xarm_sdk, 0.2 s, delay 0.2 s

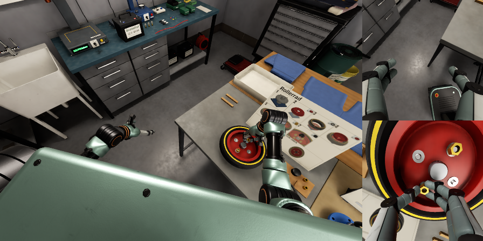R 496 -294 88, 0 0 -100, -1 100 0, 7, tips 0 -12 145, 12 12 146, -12 12 146. L 403 300 151, 60 -11 -79, -18 -98 0, 107, tips 0 63 145, 12 -61 147, -12 -62 147. Base. Camera 119 16 797, 50 12 -86, 23 -97 0
right.set_servo_cartesian([495.7, -293.9, 87.6, 179.8, -0.2, -179.3])
right.set_gripper_position(47)
right.move_thumb(0.0, -11.8, 145.1)
right.move_index(11.5, 12.4, 145.8)
right.move_middle(-11.5, 12.3, 146.2)
left.set_servo_cartesian([402.6, 300.1, 150.7, 179.8, -37.9, -10.0])
left.set_gripper_position(722)
left.move_thumb(0.0, 62.8, 145.5)
left.move_index(11.5, -61.3, 146.9)
left.move_middle(-11.5, -61.6, 146.7)
base.move(0.0, 0.0, 0.0)

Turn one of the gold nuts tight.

right.set_servo_cartesian([493.1, -292.8, 87.9, 180.0, -0.2, -233.0])
right.set_gripper_position(0)
right.move_thumb(0.0, -2.0, 141.2)
right.move_index(11.5, 5.8, 143.3)
right.move_middle(-11.5, 4.5, 143.4)
left.set_servo_cartesian([402.3, 300.2, 150.7, 179.8, -37.9, -10.0])
left.set_gripper_position(721)
left.move_thumb(0.0, 62.9, 145.4)
left.move_index(11.5, -61.3, 146.7)
left.move_middle(-11.5, -61.5, 146.2)
